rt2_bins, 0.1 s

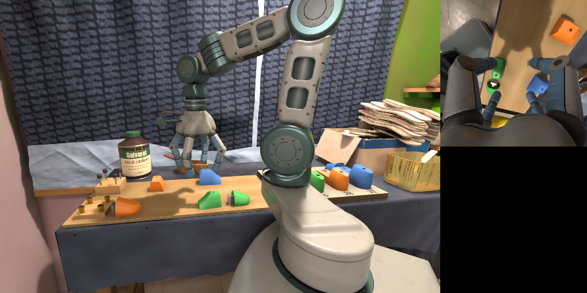R 406 -104 122, 0 -2 -100, 29 -96 2, 91, tips 0 -55 157, 55 0 158, 0 55 157, -55 0 158. Base. Camera 55 339 324, 51 -82 -25, -85 -53 1

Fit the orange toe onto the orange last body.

0 139 143 127 128 129 118 110 128 128 128 128 128 128 128 128 128 128 128 128 128 128 128
